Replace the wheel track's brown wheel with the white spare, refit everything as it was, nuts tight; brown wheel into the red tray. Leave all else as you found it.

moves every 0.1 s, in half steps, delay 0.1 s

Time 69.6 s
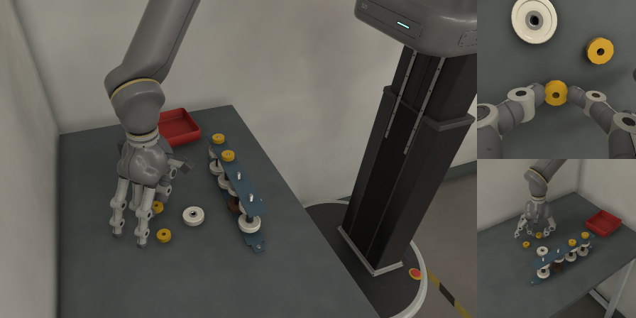C539 R456645390501600500458500409023t500475675i530595676m500521677r470594676e507502429

R500510500
hold
hold
R502502501500500500500
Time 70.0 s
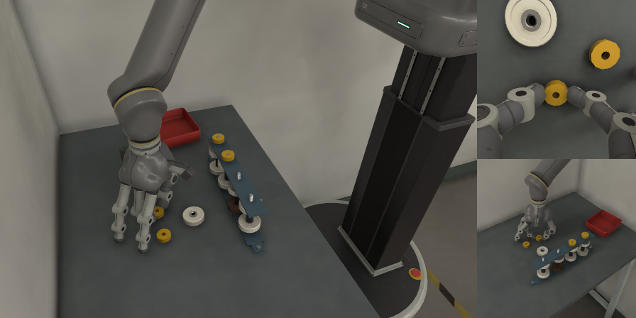C539 R456647390500600500459500409023t500476675i530595676m500521678r470594676e507502429

Rt500508497m500488496
R500500500t500503499m500496499
Rt500499500m500501500
R500498500t500498500m500502500
Rt500497500m500503500
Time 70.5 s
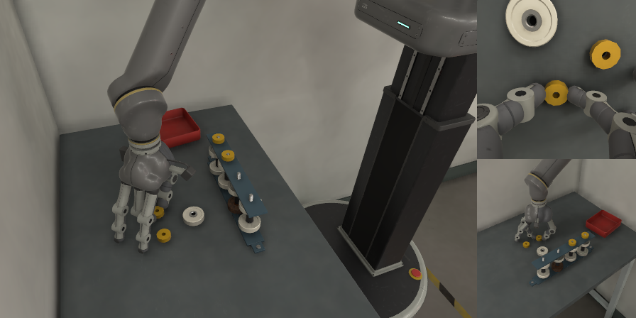C539 R456647390500600500459500409025t500475675i530595676m500523678r470594676e507502429

R500498500t500495500m500504500
R500494500t500494500i500515492m500506500r500514493
R500482500500502500500t500496500i500517491r500520489
R504468501500506500500i500517490m500503500r500522486
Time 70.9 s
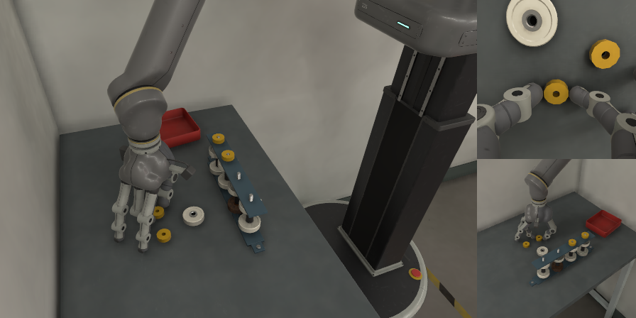C539 R456646390500600500459500409035t500470675i530601673m500528678r470601674e507501429

R514454507500526500500i500516489r500516489
R526446515500552500500i500513490r500512491
R538452523500576500500i500510491r500508494
R547462527501592498500t500499501
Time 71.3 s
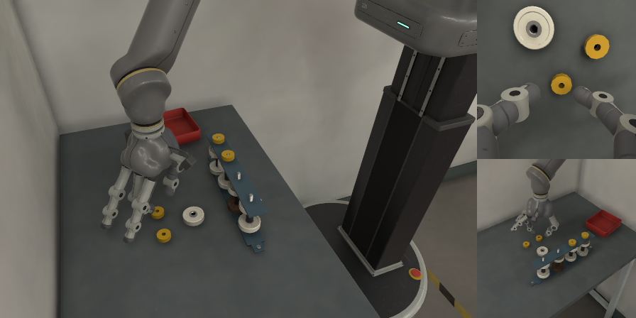C539 R459637391500600500440499420038t500469675i530619662m500529678r470621661e509491429

R550468529501596498500i500505496
R549468528501598498500i500505496
R548468530500598500500
R548466530500598500500i500503497
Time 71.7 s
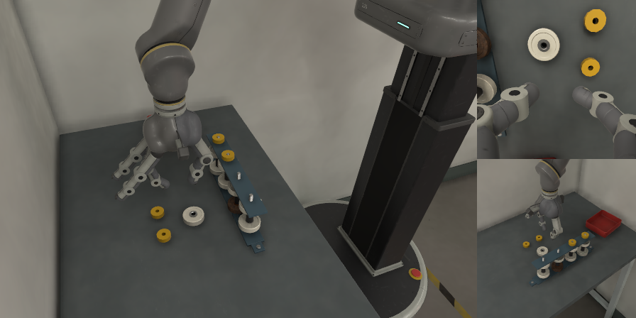C539 R471628398500600500401500490039t500468676i530623659m500529678r470624657e519474423

R550468529499596497500
R549468528499596497500
R549468528501596498500
R549468528501596498500
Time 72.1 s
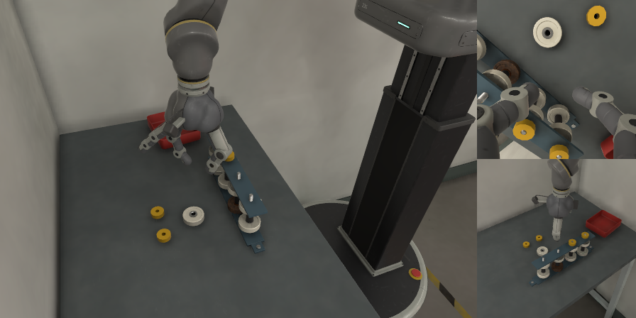C539 R481622404500600499415500553039t500468676i530624657m500529678r470624657e525466421

R549470528500596500500
R547474527500592500500
R539492524501578498500
R529512517501560498500
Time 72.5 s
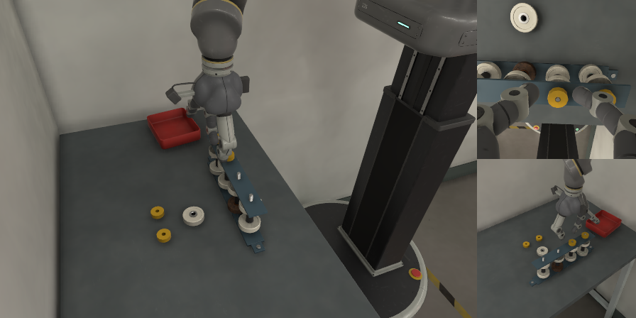C539 R493615411499600499481501598039t500468676i530624657m500529678r470624657e536457416

R515530510501534498500
R505538503501512498500
R502532501
R501520498
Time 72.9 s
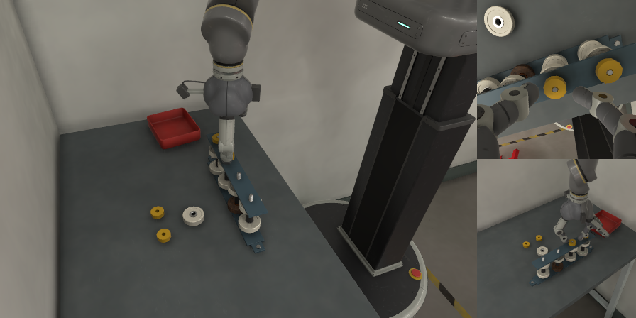C539 R496622413501600500504500600039t500468676i530624657m500529678r470624657e533461414

R500510500
hold
hold
Rt500505500m500496500
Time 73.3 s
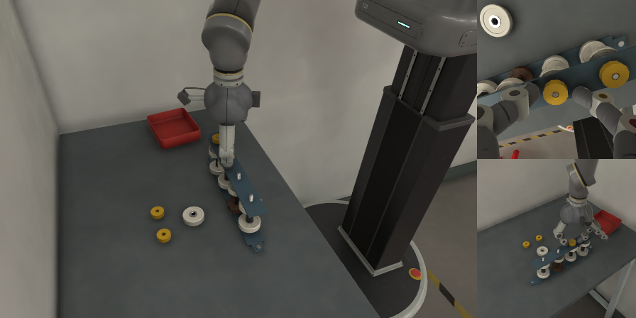C539 R496623413500600500503500600039t500468676i530624657m500529678r470624657e532462415

Rt500511500m500489500
Rt500513496i500497503m500482494r500498501
Rt500526490i500493506m500465484r500495504
Rt500533484m500454473r500492506
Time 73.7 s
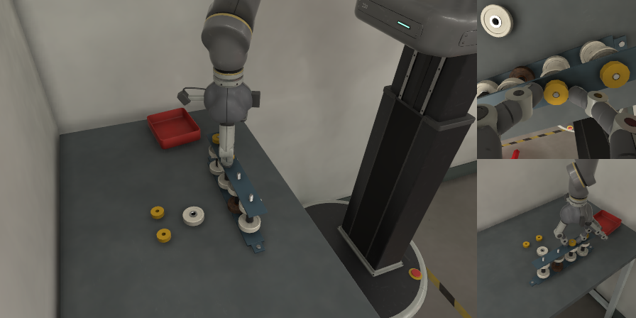C539 R496623413500600500503500600024t500475675i530624658m500521677r470623659e532462415

Ri500492506m500456475r500492506
R502500501502498501500i500492506r500492506
R499500502502488501500i500492506r500492505
R499500502500476500500i500492505r500492505
